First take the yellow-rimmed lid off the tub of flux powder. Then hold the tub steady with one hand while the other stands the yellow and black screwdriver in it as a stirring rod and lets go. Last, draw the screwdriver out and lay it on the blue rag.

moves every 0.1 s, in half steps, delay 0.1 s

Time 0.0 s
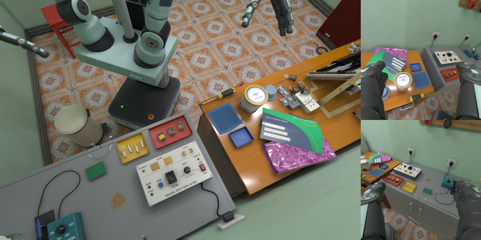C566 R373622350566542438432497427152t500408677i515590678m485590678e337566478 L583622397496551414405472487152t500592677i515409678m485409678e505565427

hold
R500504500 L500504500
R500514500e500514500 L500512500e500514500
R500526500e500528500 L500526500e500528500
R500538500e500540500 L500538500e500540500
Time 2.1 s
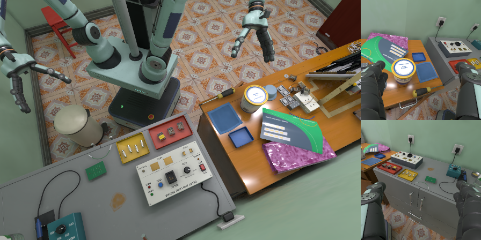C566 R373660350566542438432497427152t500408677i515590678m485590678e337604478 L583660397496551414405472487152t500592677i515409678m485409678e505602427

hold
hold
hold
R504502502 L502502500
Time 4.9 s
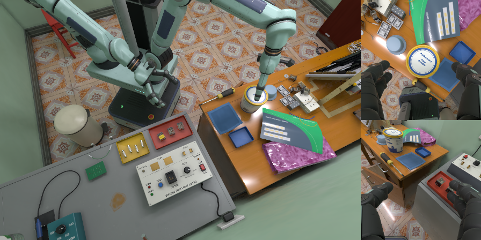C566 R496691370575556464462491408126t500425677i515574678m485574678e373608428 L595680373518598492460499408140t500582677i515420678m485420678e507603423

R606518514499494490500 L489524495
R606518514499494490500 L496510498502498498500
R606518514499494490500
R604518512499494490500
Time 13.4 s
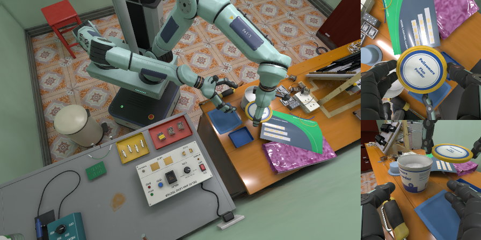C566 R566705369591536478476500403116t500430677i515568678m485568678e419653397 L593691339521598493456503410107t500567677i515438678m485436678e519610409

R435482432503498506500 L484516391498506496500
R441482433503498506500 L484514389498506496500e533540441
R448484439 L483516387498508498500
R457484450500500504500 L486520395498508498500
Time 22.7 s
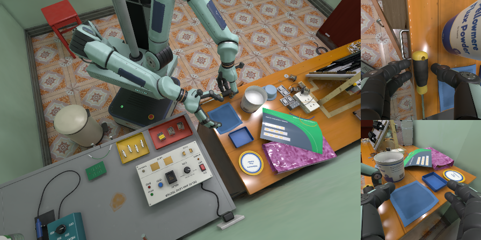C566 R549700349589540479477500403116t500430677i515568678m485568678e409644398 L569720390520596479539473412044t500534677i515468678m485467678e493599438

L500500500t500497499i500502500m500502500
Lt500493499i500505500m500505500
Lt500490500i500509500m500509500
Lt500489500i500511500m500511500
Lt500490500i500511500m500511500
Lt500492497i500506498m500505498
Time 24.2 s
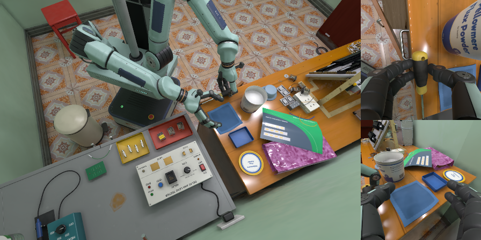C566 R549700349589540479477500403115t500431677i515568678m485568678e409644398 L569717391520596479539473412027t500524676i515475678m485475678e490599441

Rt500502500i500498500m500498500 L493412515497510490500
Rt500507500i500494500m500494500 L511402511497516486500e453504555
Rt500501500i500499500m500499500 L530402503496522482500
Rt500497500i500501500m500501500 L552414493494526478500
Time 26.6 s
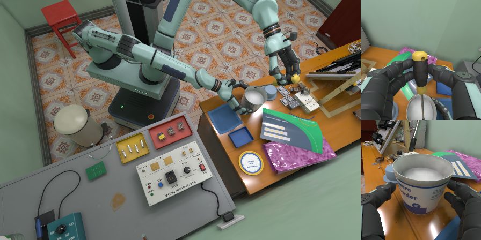C566 R594713373591535479477501403113t500431677i515567678m485567678e450669417 L611656362537548421416482449027t500524676i515475678m485475678e522622479

R506500499 L498504478497512490500
L499500486
L500500496500502498500
hold
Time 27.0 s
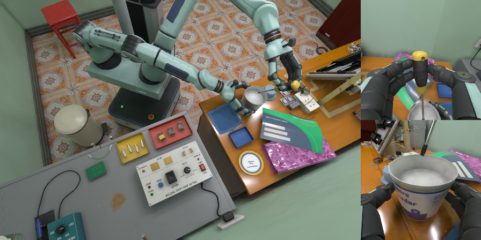C566 R595714373591534478477501403113t500431677i515567678m485567678e451669418 L610657357534545417411487456027t500524676i515475678m485475678e526625480

hold
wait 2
L498498502
L498496502
hold
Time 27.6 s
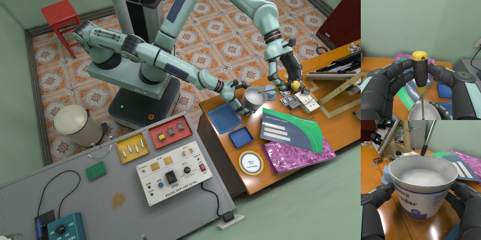C566 R595714373591534478477501403113t500431677i515567678m485567678e451669418 L610657357534545417411487456027t500524676i515475678m485475678e526625480

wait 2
Rt500506500i500497500m500497500
Rt500510500i500494500m500494500
Rt500512500i500490500m500491500
Ri500489500m500489500
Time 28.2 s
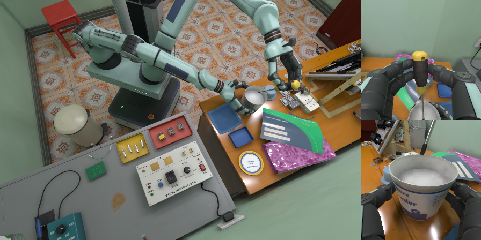C566 R595714373591534478477501403102t500438677i515563678m485563678e451669418 L610657357534545417411487456027t500524676i515475678m485475678e526625480

Rt500495500i500499500m500501500
Rt500509500i500490500m500491500
Rt500526498i500479499m500480499
Rt500538494i500469497m500469497
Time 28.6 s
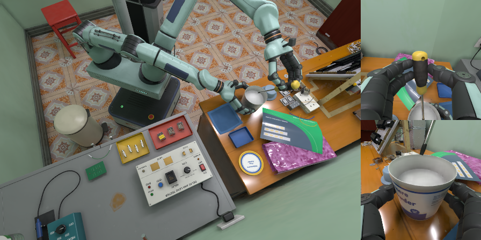C566 R595714372591534478477501403097t500440677i515559678m485559678e451669418 L610657357534545417411487456027t500524676i515475678m485475678e526625480

Ri500469497 L498512502
Rt500540492i500465495m500466495 L496532504502500502500
L493554507504500504500
L491568509505498506500
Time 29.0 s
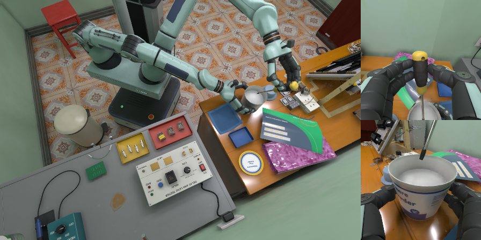C566 R595714373591534478477501403094t500442677i515559678m485558678e451669418 L610661358534546418411487456027t500524676i515475678m485475678e527625481

Ri500465496m500467496 L491578509505498508500
L491578509507500507500
L491572509507500505500
L493560507504500504500
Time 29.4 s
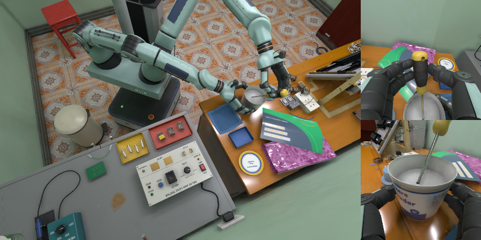C566 R595714373591534478477501403094t500441677i515558678m485557678e451669418 L608678360532551420412484455027t500524676i515475678m485475678e529628482

L495548507504498504500
L496536504504498504500
L496522504
hold
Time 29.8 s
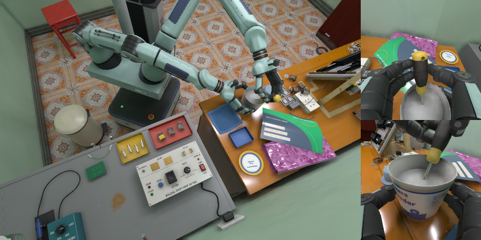C566 R595714373591534478477501403094t500441676i515558678m485557678e451669418 L607688361531553421413483454026t500524676i515475678m485475677e530628482

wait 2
L500500498
Lt500473488i500522492m500522492
Lt500491497i500508498m500508498
Lt500501500i500500501m500500501
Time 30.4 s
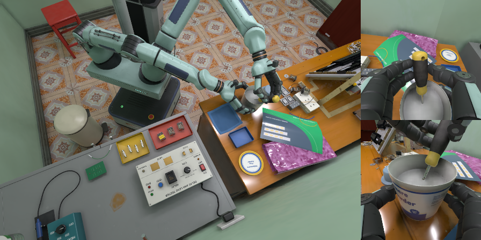C566 R595714373591534478477501403094t500441676i515558678m485557678e451669418 L607688361531554422413483454027t500524676i515475678m485475677e530628482

Li500499500m500499500
hold
Lt500500499i500499499m500499499
Lt500502499i500498499m500497499
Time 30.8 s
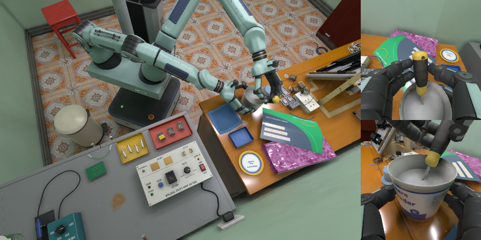C566 R595714373591534478477501403094t500441676i515558678m485557678e451669418 L607688361531554422413483454031t500527676i515473678m485473678e530628482

Lt500507500i500493500m500493500
Lt500513500i500490500m500490500
Lt500512501i500490500m500490501
hold
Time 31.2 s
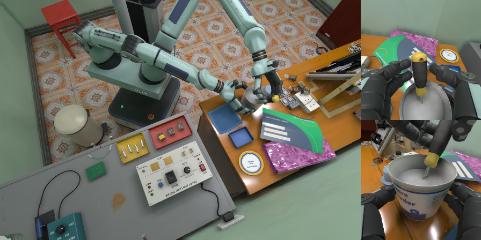C566 R595714372591534478477501403094t500441676i515558678m485557678e451669418 L607688361531554422413483454048t500536676i515465678m485466678e530628482

Li500497500
L498498502
L493492513502496498500
L488484523503492494500e463478508
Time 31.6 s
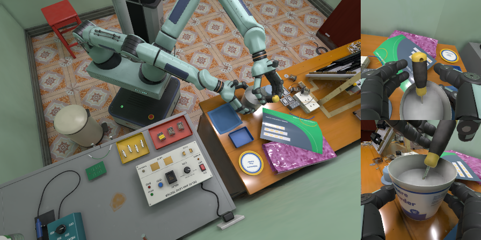C566 R595714372591534478477501403094t500441676i515558678m485557678e451669418 L607688361532554422413483453057t500541676i515461678m485461678e528627482

L481476532505488491500e442464505
L475472534507484489500e425450495
L472476527509482487500e418444480
L471484517507482489500e423446467
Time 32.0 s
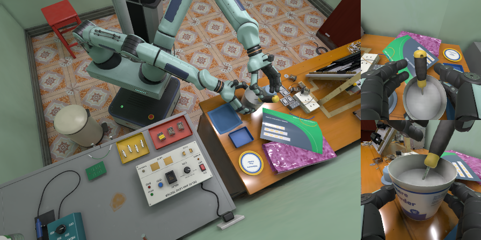C566 R595714373591534478477501403094t500441676i515558678m485557678e451669418 L603683368543554428418492444057t500541676i515461678m485461678e513618480

L475488512505484491500e430454462
L481490510505488491500
L488496505504492496500
hold
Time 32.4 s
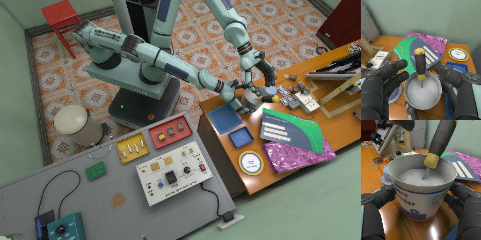C566 R595714373591534479477501403094t500441676i515558678m485557678e451669419 L598681371554554436424500435058t500541676i515461678m485461678e501609473

hold
L500498502
Rt500535495i500470497m500472497 Lt500499500i500501500m500501500
Rt500515500i500488500m500488500 L505506493t500496500i500503500m500504500
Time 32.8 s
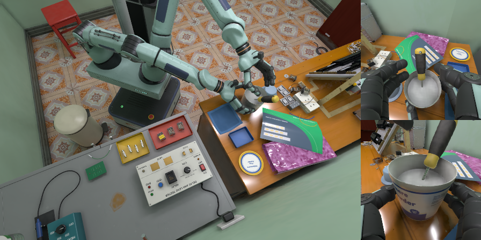C566 R595714373591534478477501403094t500441676i515558678m485557678e451669418 L598681371555554436424500435057t500541676i515461678m485461678e501609473

Rt500499500i500500501m500500501 L514518483502502500500t500494499i500505499m500505499
Ri500501500m500501500 L522526474504502502500t500499500i500500501m500501500
L526528473t500499500i500501500m500502500
Rt500501500i500501500m500501500 L524524474m500500501
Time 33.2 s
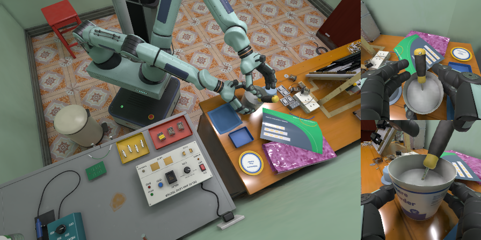C566 R595714373591534478477501403099t500439676i515560678m485559678e451669418 L602685367554556437424500436051t500537676i515463678m485464678e508609467

Rt500499500i500502500m500502500 L520520478
Rt500494500i500506500m500506500 L514516483i500501500
Rt500490500i500509500m500509500 L511512487m500500499
Rt500492500i500506500m500507500 L505506491
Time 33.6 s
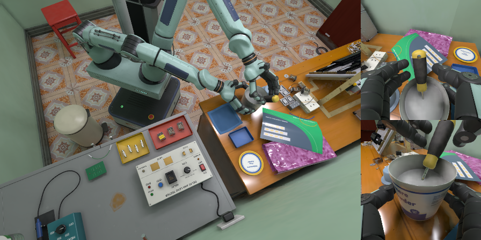C566 R595714373591534478477501403106t500435677i515564678m485563678e451669418 L606689363553556437424500436050t500537676i515464678m485464679e513610463

Rt500496500
Rt500499500
Rt500501500
R498500500
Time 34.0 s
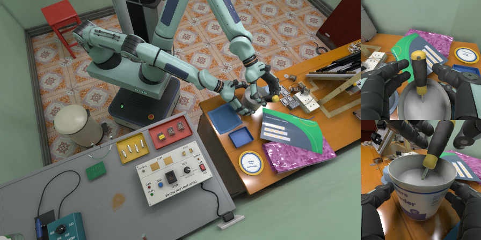C566 R595714373591534478477501403116t500430677i515568678m485568678e451669418 L606690362554556437424500435050t500537676i515464678m485465678e514609462

R480496504 Lt500496500i500504500m500504500
R459488508 Lt500493500i500507500m500507500
R439478512500500500500 Lt500490500i500510500m500510500
R429474519 Lt500489500i500511500m500511500
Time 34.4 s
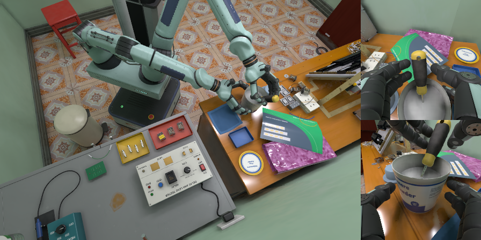C566 R587712374591534478476500403115t500431677i515568678m485568678e441664409 L606690362554556437424500435037t500530676i515471678m485471678e514610462

R419472520500498502500 Lt500489500i500511500m500511500
R407470515e403454447 Lt500499500i500501500m500499500
R396470510502498504500e395454454 Lt500486494i500510496m500509496
R390474500e394450466 Lt500473486i500520491m500520491
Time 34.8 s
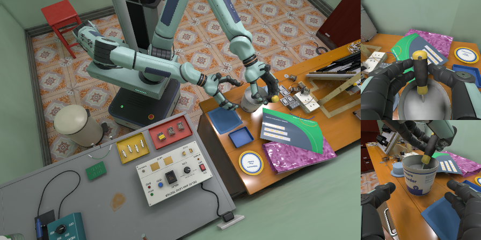C566 R568705377591535478477500403115t500431677i515568678m485568678e420655397 L606690362554556437424500435028t500525676i515475678m485475678e514609462

R389476494503500506500e398446480 L500500500t500466482i500527488m500526489
R391476490e401446489 Lt500468484
R395478490503498506500e405448499 Lt500468484i500529488m500528489
R403480489503498506500e414454504
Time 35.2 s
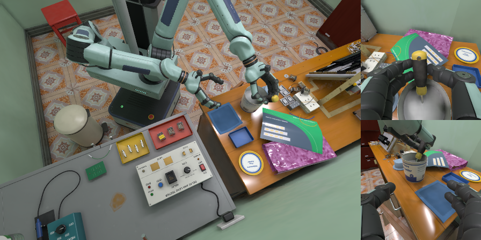C566 R545700375590538478477500403115t500431677i515568678m485568678e399644393 L606690362554556437424500435025t500523675i515475677m485476677e514610462

R414482488
R427486491500500504500
R443488493500500504500
R472494497
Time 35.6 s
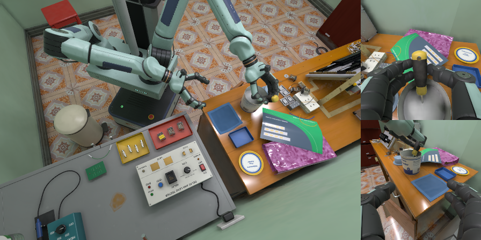C566 R530696373589540479477500403115t500431677i515568678m485568678e384638394 L606690362554556437424500435025t500523675i515475677m485476677e514609462

R492500497502500502500
hold
hold
R500500500 L504474496
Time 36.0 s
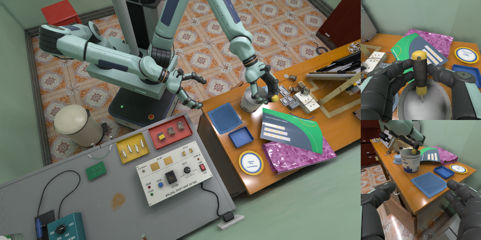C566 R528696373589541479477500403115t500431677i515568678m485568678e384637395 L606690362554556437424500435025t500523675i515475677m485476677e514609462

L507446489
L511420485498498498500
L512404481
L514396477498498498500
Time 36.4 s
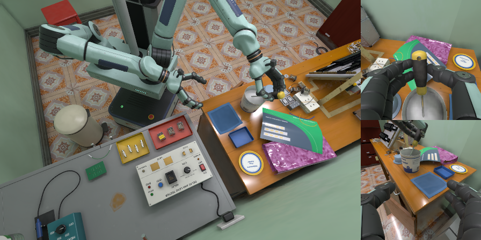C566 R529696373589541479477500403115t500431677i515568678m485568678e384637395 L608674359555555437424500435025t500523675i515475677m485476677e510607461

L508398475498498500500e487492489
L486428475507496509500
L461464474516492519500
L445506475522490524500
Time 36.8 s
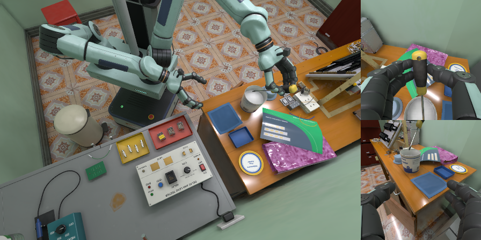C566 R529696373589541479477500403115t500431677i515568678m485568678e384637395 L606659354553562442427498432025t500523675i515475677m485476677e505604455

L440536480525490526500
L438548484527490528500
L438548484527490528500
L438546484525490528500
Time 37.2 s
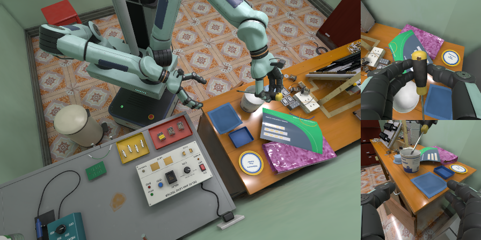C566 R529696373589541479477500403115t500431677i515568678m485568678e384637395 L592668350543580458433498426025t500523675i515475677m485476677e502601443

L438548484525490530500
L438550484527492530500
L440556484527492528500
L446572485525492526500
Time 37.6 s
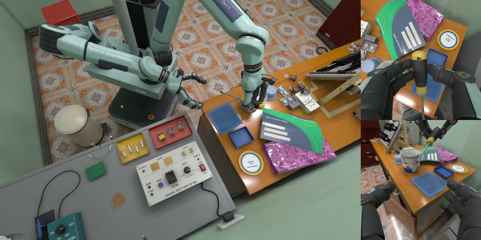C566 R529696373589541479477500403115t500431677i515568678m485568678e384636395 L579679347527594477438498421025t500523675i515475677m485476677e505602432

L457588488520492524500
L473598492516494519500
L485600495511496511500
L494592499507496507500
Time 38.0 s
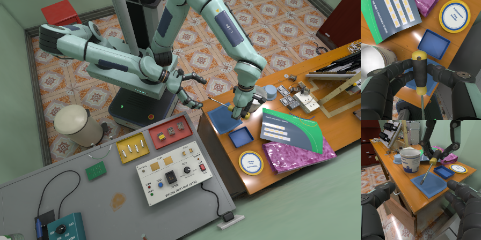C566 R529696373589541479477500403115t500431677i515568678m485568678e384636395 L572700345515598490442500418025t500523675i515475677m485476677e511605420

L500582500505498506500
L500568502502498504500
L500554500
L500540502500500502500
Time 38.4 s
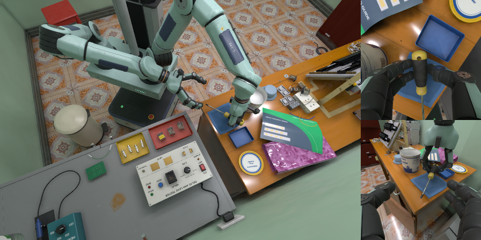C566 R529696373589541479477500403115t500431677i515568678m485568678e384636395 L572715345512599492444500417025t500523675i515475677m485476677e514607413

L500528502
L500514500
L498504500
hold
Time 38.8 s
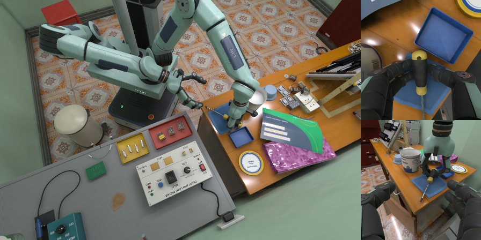C566 R529696373589541479477500403115t500431677i515568678m485568678e384636395 L572719345511599492444500417025t500523675i515475677m485476677e515608411

L500498500
Li500527489m500527489
Lt500477490i500519493m500519493
Lt500497498i500503498m500503498
Lt500511501i500492500m500492500
